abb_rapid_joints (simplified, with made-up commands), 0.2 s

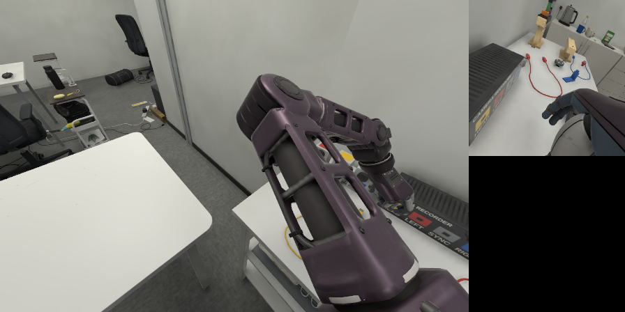R joints 108 -11 113 107 35 47 -78, 321 -462 126, 8 -28 -96, -95 -30 0, 55, tips 13 6 105, 20 73 105, 5 73 105, -9 34 55, -18 32 50. Torso joints 578. Base. Head -13 42. Camera 135 -20 526, 73 -16 -67, -22 -98 0
MoveAbsJ [107.7,-10.9,113.2,107.5,35.2,47.4,-77.7], v10, fine, tool0;
g_MoveTo 54.7;
Set_thumb [12.7,5.6,104.6];
Set_index [19.8,72.7,105.2];
Set_middle [5.1,73.0,105.4];
Set_ring [-8.6,33.8,55.5];
Set_little [-17.5,32.4,50.1];
Set_torso [578.1];
Set_base [0.0,0.0,0.0];
Set_head [-12.6,41.9];

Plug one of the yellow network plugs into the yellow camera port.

MoveAbsJ [108.0,-10.6,113.3,107.9,35.3,46.8,-78.2], v400, fine, tool0;
g_MoveTo 55.0;
Set_thumb [12.8,5.6,104.6];
Set_index [19.8,72.0,105.3];
Set_middle [5.2,72.2,105.4];
Set_ring [-8.8,33.9,55.4];
Set_little [-17.6,32.5,49.7];
Set_base [30.7,17.0,4.3];
